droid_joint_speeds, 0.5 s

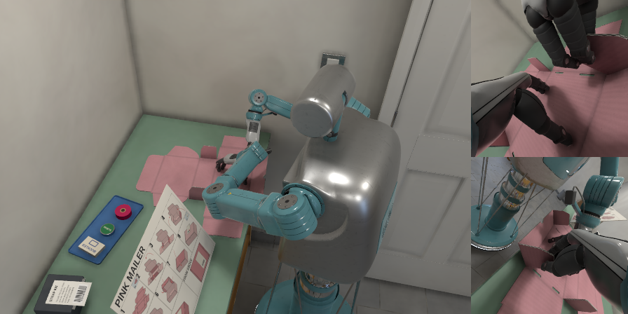R joints 31 38 -16 100 82 -101 -82, 417 -244 882, 11 4 -99, -35 94 0, 0, tips 15 42 124, 21 53 124, 4 54 125. L joints 68 -8 -95 82 23 -82 87, 440 -138 834, 3 0 -100, -98 17 -3, 96, tips 16 12 123, 22 -105 124, 4 -109 125. Torso joints 309. Base. Camera -134 953 2085, 34 -65 -68, -88 -47 1

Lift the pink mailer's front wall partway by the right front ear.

[0.67, -0.16, -0.74, -0.90, 0.17, -0.13, 0.09, 1.00, 0.000, 0.000, 0.000, 0.000, 0.000, 0.000, 0.000, -0.002, -0.002, 0.00, 0.00, 0.00, 0.00, 0.00, 0.00, 0.00, 0.07, -0.001, 0.004, -0.001, 0.000, 0.000, 0.000, 0.002, 0.006, 0.001, 0.001, 0.000, 0.000, 0.000]
